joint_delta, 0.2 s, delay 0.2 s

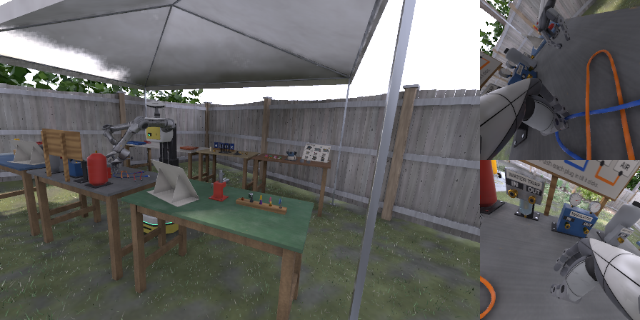R joints 48 69 -78 126 -158 66 -67, 484 -248 74, 7 23 -97, 93 -36 -2, 26, tips 15 29 134, 26 72 135, 7 71 135, -11 43 72. L joints 94 24 -129 80 -143 -8 -131, 605 1 46, 20 -2 -98, -6 100 -3, 1, tips 16 -38 136, 27 -55 136, 6 -55 136, -11 -47 60. Torso joints 836. Base. Camera 1855 1883 586, -90 -40 -19, -41 91 4

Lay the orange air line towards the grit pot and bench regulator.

R530331504499491710611498t500502501i499499500m500500500r500500500 L502501500502501501500499t503473491i496513495m499511494r500500500 T499 B500500500
